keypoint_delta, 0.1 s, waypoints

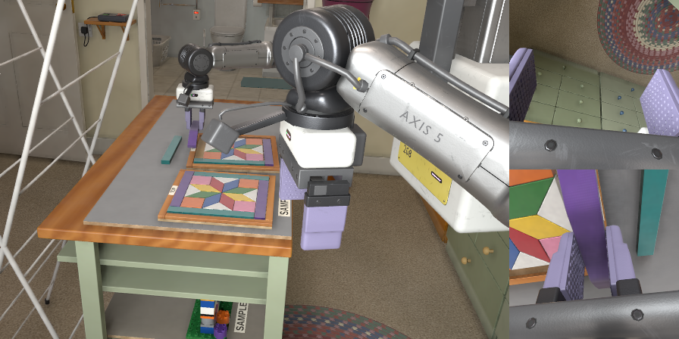R -139 470 1329, 0 100 0, -100 0 0, 23. L 69 264 483, 0 100 0, -16 0 99, 94. Base. Camera 1419, 2 41 91, 100 -5 0

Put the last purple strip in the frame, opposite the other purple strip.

R512510500497499499506499499 L500500499 B500500500
